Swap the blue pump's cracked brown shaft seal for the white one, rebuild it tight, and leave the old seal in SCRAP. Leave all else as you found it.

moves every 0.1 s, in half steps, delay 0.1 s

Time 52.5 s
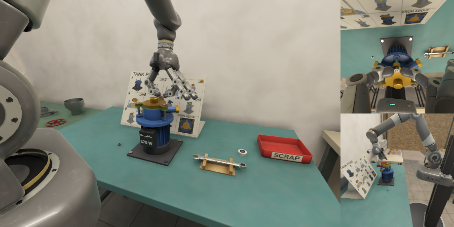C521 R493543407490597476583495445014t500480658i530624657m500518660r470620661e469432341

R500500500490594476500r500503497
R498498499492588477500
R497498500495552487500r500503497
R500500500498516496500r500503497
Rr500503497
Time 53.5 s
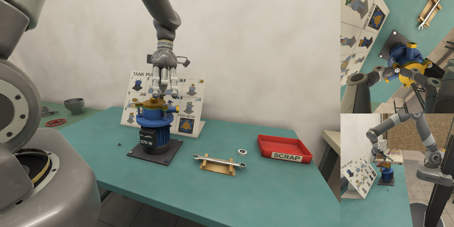C521 R493543407490597476517478404008t500483658i530624657m500515660r470619662e464432343

R500500500500496500500t500499499m500499499
R500500500502476504500t500501498i500499501m500495497r500502498
R500502500505454511500t500502498i500496503r500499501
R500500500507432517500i500495505m500494497r500497502
R502500501508414523500t500503498i500494505m500493497r500496503
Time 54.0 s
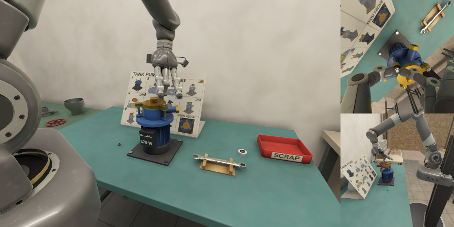C521 R493542407491597476542482411006t500484658i530622660m500514660r470620661e465432342

R502500501510406524500t500504498i500492506r500496503e526502491
R502502501510404524500i500492506m500492496r500492506
R502502501510404524500t500505497i500492506r500492506
R502502501508406523500t500506497i500492505m500491496r500492505
R502502501508406523500t500506496i500492505r500493504
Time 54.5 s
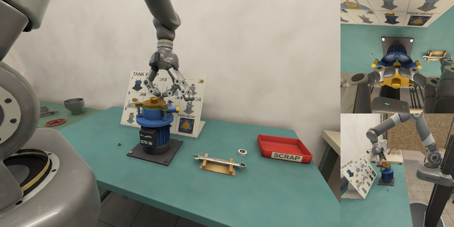C521 R493542407491597476598505480005t500484658i530611668m500513659r470611668e471433340

R502502501510404524500i500493504r500494504
R500502500509404526500i500493504r500492504
R500502500507406525500
R500502500508406523500t500507495i500495503m500493497
R500502500510406524500i500496502r500495502
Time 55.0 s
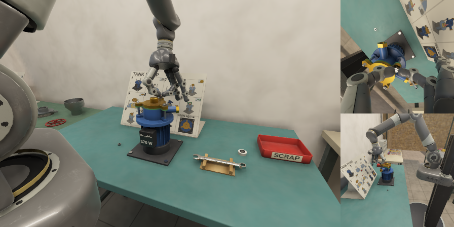C521 R493542408491597476577523560005t500483659i530601673m500511659r470600674e475433339

R500502500510406524500e527506492
R500502500508404523500
R500500500507404525500
R502500501509406526500t500508495i500498500r500498501
R503502500510406524500
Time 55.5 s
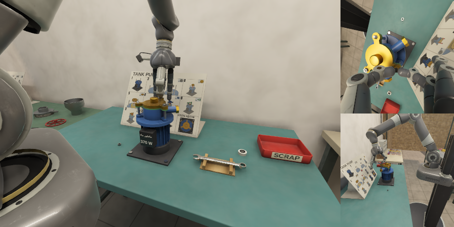C521 R492542408491597476491524597005t500483659i530597676m500511659r470596676e481435336

R503502500510404524500
R502502501508406523500
R502502501508406523500
R502502501508404523500
R502502501510404524500
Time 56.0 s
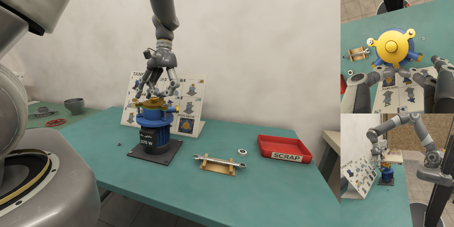C521 R492542407491597476414504550005t500483658i530595676m500512660r470594676e487436334

R500502503509404526500e530514492
R499502502507406525500
R500502500508406523500
R500502500510412521500
R500502500505446513500
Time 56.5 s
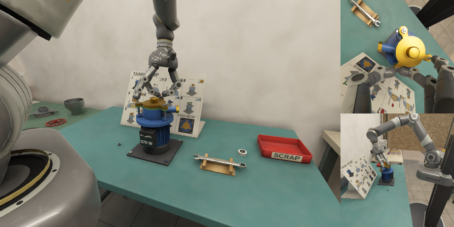C521 R493542407491597476410482460005t500485657i530595676m500514661r470594676e494439332

R500502500501482506500
hold
hold
Rt500504498i500499501m500492496
Rt500501500i500499500m500497499
R499502502498502499500t500499500i500500499m500501500
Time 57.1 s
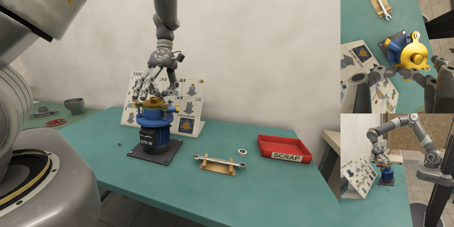C521 R493542407490597476424477439005t500485657i530595676m500514661r470594676e495440332

R499502502498506499500t500498500i500501500m500502500
R498502499497524493500t500496500i500501500m500504500
R498500499496546488500t500497500m500503500
R499500502494570484500i500501499m500503500r500502499
R500500503491588479500i500515492m500501499r500515492
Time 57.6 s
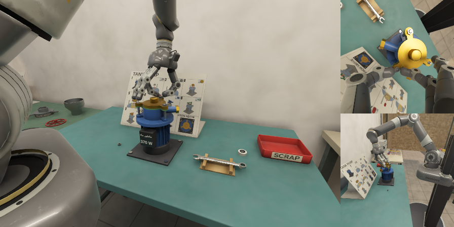C521 R492542407491597476410482461012t500482657i530596676m500517661r470594676e494439332

R500500500490594476500t500499501i500520488r500517491
R500500500490594476500i500517489m500499500r500517490e482490505
R500498500492594477500i500513491r500515489
R502500501492596477500i500509494r500513490
R500500500490596476500i500506495r500510492
